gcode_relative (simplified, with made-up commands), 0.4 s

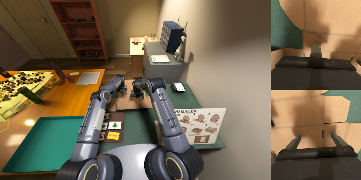R 605 -83 15, 0 0 -100, -2 -100 0, 110. L 677 62 27, 0 0 -100, -2 -100 0, 0. Base. Head -6 48. Camera 52 -9 781, 66 -7 -74, -10 -99 0

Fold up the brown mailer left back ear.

T1 G91 G1 X0.0 Y0.0 Z0.0 A0.1 B0.0 C0.1 S110.0
T2 G91 G1 X0.9 Y9.6 Z16.2
